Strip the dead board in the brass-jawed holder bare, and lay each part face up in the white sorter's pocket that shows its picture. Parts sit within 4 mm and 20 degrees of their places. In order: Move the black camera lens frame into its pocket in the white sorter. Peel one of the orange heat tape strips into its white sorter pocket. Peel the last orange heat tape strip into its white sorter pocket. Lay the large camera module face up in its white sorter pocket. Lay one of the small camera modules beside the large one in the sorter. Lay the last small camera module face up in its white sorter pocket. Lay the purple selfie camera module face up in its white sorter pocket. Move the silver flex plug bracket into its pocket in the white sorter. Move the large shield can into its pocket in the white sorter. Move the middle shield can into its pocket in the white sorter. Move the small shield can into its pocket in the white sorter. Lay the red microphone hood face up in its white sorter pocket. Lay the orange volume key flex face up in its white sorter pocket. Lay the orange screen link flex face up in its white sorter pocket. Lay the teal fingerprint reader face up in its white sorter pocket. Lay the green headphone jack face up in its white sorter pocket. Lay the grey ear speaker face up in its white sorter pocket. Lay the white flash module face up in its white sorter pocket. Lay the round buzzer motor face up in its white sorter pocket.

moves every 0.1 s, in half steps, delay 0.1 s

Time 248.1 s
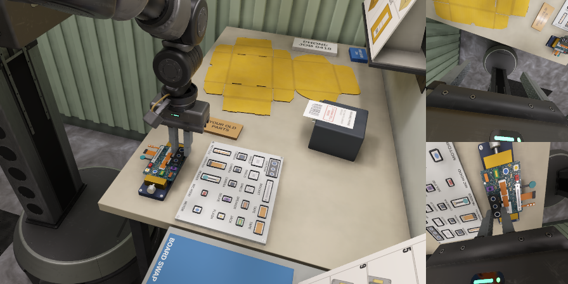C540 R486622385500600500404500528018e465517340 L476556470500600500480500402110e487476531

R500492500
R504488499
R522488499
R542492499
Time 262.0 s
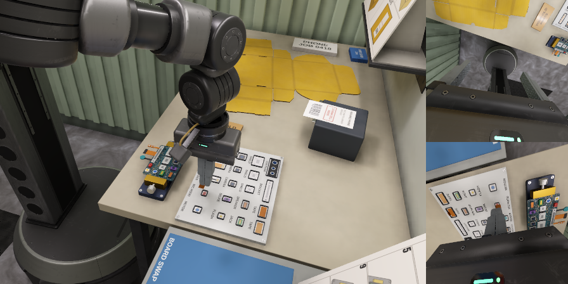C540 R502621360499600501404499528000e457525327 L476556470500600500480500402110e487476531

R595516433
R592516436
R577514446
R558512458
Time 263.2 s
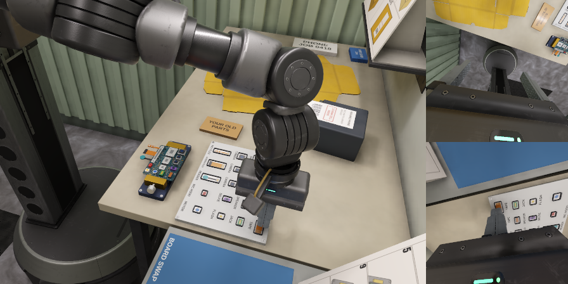C540 R528625342500600500404500528000e470534346 L476556470500600500480500402110e487476531

R500512500
R498512501
R500508500500500500510
R500504500500500500508
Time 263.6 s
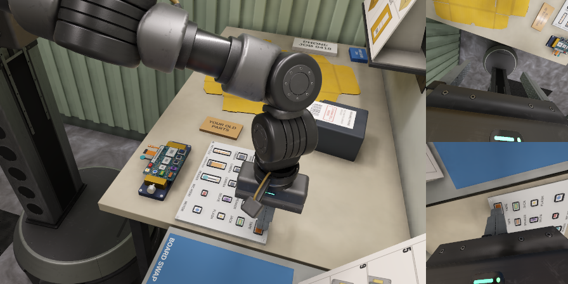C540 R527627342500600500404500528000e470535346 L476556470500600500480500402110e487476531

hold
hold
R501498502
R500492503
R496484505
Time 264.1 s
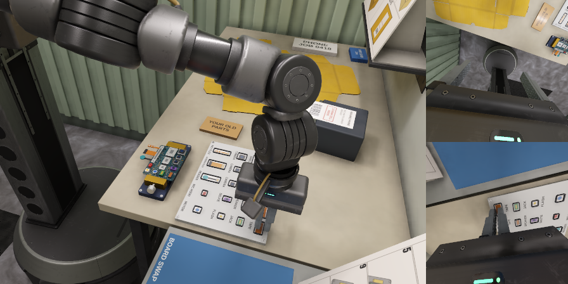C540 R528628342500600500404500528006e470535347 L476556470500600500480500402110e487476531

R483480515
R468480531500500500515e479468458
R447478556e470460448
R430480573e467468447
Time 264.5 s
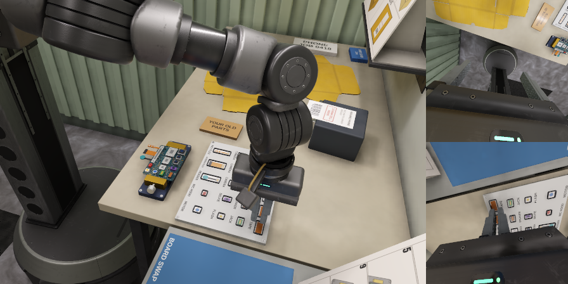C540 R525625345500600500404500528010e468531342 L476556470500600500480500402110e487476531

R421484585
R419488586
R419492586
R417494587
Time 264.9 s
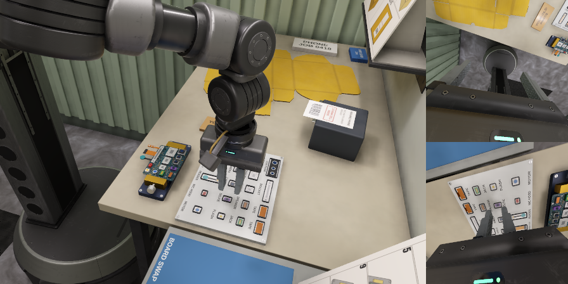C540 R510621360501600500404501528021e462527333 L476556470500600500480500402110e487476531

R417498587
R421500585e509500513
R431504572
R448506558
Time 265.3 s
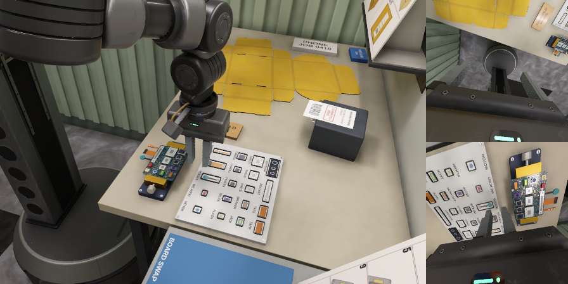C540 R494620377501600500404501528021e461527332 L476556470500600500480500402110e487476531

R467508536
R481506519
hold
hold
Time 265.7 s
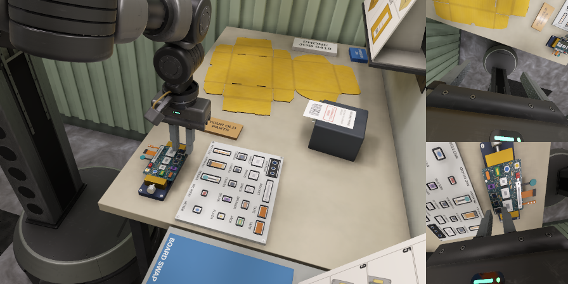C540 R487622385500600500404500528021e463528335 L476556470500600500480500402110e487476531

hold
R500506500
R501510502
R500510500
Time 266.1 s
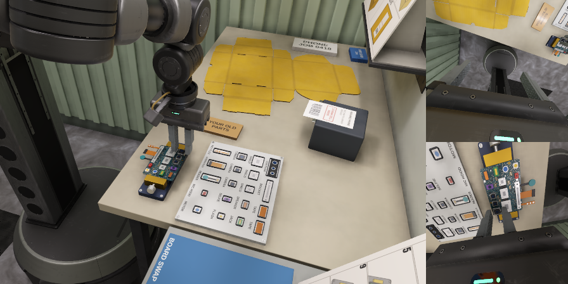C540 R486622386500600500404500528021e463528335 L476556470500600500480500402110e487476531

R500506500
R500504500
hold
hold
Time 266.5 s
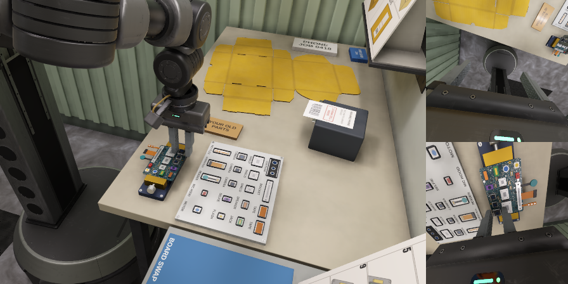C540 R486624386500600500404500528021e464530335 L476556470500600500480500402110e487476531

R500500500500500500488
hold
hold
hold
hold
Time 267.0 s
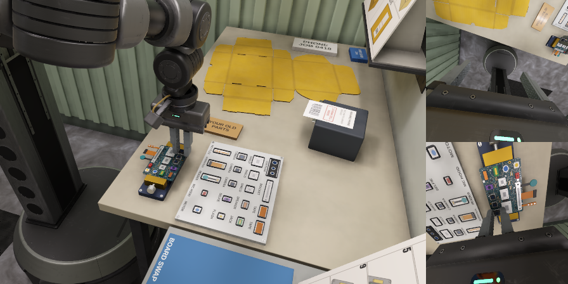C540 R486624386500600500404500528015e464530335 L476556470500600500480500402110e487476531

hold
R500498500499500498504
R500496500
R500494500
R500492500
R506488501
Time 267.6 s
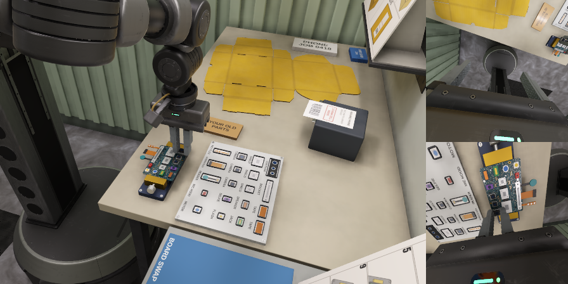C540 R486623386501600500404501528015e464529336 L476556470500600500480500402110e487476531

R522486504
R544490505
R575498508
R597504511
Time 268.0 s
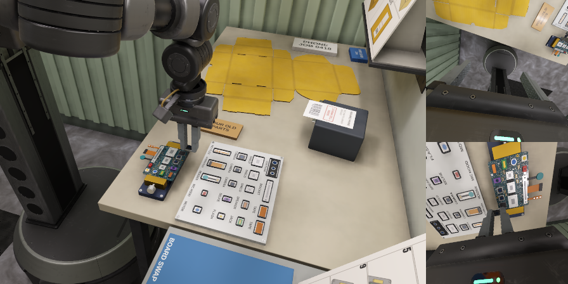C540 R492621386500600500404500528015e465528337 L476556470500600500480500402110e487476531

R608512513500500500500
R604518511e534510571
R587520508e529508568
R569516507e524510557
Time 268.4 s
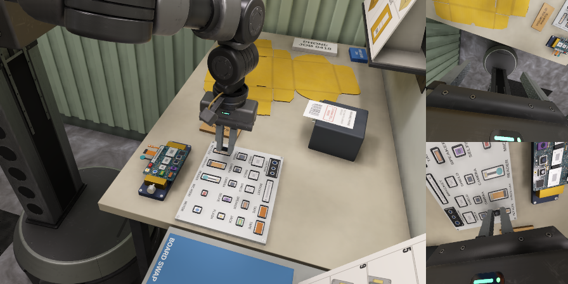C540 R513624388499600500404499528015e471529349 L476557470500600500480500402110e487476531

R542512504
R522510504
hold
hold
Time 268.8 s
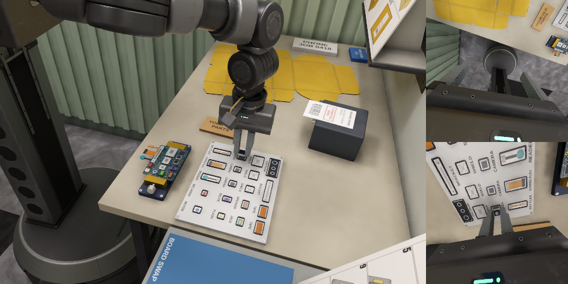C540 R521626389500600500404500528015e475531358 L476556470500600500480500402110e487476531

hold
R500506500
R500512500
R500512500
R500508500500500500510
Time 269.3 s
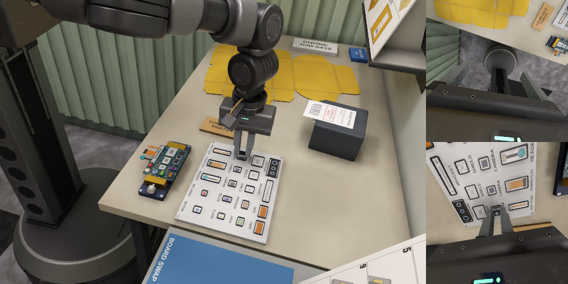C540 R521627389500600500404500528015e475532358 L476556470500600500480500402110e487476531

R499504498500500500506
hold
hold
R500498500
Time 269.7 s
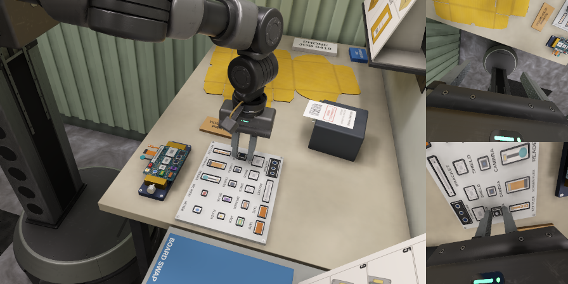C540 R521628389500600500404500528021e475533358 L476556470500600500480500402110e487476531

R500492500
R497484500
R480476497
R459472491500500500495
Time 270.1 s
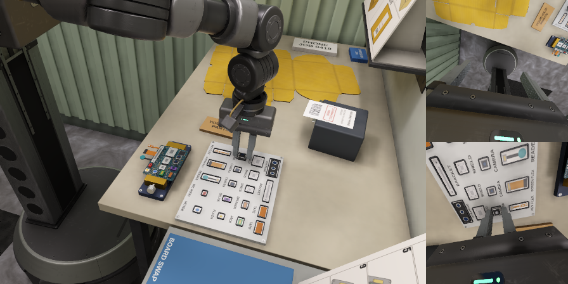C540 R520627389500600500404500528021e475532358 L476556470500600500480500402110e487476531

R428472483
R402476477
R386484476e458484415
R388490478
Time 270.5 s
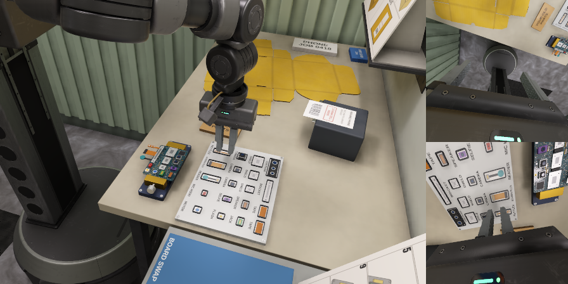C540 R508622386501600500404501528016e470528346 L476556470500600500480500402110e487476531

R403500479
R427506484
R453508490
R474506494
